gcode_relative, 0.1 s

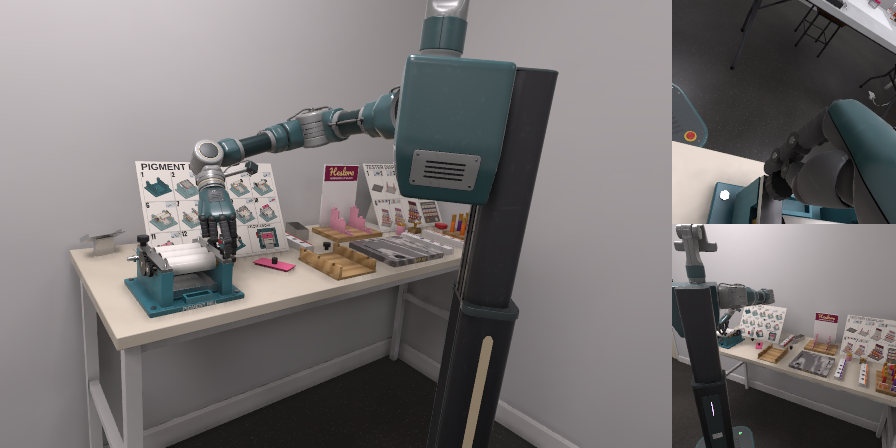R 446 -78 920, -13 -1 -99, -50 86 6, 0, tips 15 62 116, 24 53 126, 9 63 129, -10 40 63, -21 39 57. Base. Camera 127 768 1213, 9 -97 -24, -99 -12 9

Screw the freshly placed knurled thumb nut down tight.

G91 G1 X0.0 Y0.0 Z0.0 A0.0 B0.0 C-0.6 S0.0
M100 (little) 0.7 1.1 -1.6
